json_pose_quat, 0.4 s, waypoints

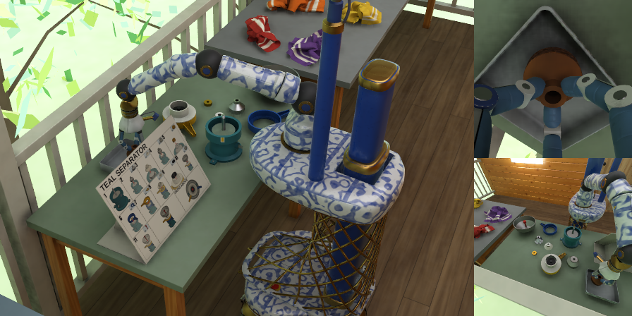R 638 221 809, 0 -1 -100, -36 93 -1, 19, tips 0 -17 145, 15 8 145, -16 9 146. Base. Camera -616 1555 2242, 40 -66 -64, -85 -52 1
{"arm": {"position": [0.638, 0.221, 0.809], "rotation": [0.002, 0.184, -0.983, 0.006], "gripper": 0.019, "thumb": [0.000, -0.017, 0.145], "index": [0.015, 0.008, 0.145], "middle": [-0.016, 0.009, 0.146]}, "base": [0.000, 0.000, 0.000]}

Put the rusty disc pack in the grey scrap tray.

{"arm": {"position": [0.638, 0.221, 0.797], "rotation": [0.002, 0.184, -0.983, 0.005], "gripper": 0.004, "thumb": [0.000, 0.002, 0.134], "index": [-0.009, -0.006, 0.128], "middle": [0.009, -0.005, 0.128]}}
